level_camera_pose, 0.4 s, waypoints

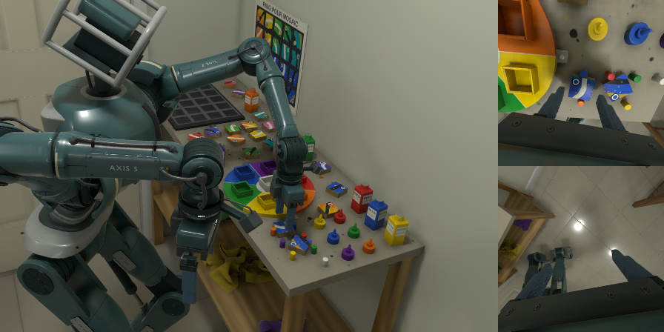R -39 623 661, 0 100 0, -17 0 -99, 110. L 157 872 1147, 0 100 0, 31 -1 -95, 60. Base. Camera 923, 4 53 85, 100 -7 0
R490656415500600500483500401110 L539718537500600500531499405060 B500500500

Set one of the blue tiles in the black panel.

L539725537500600499532499405060
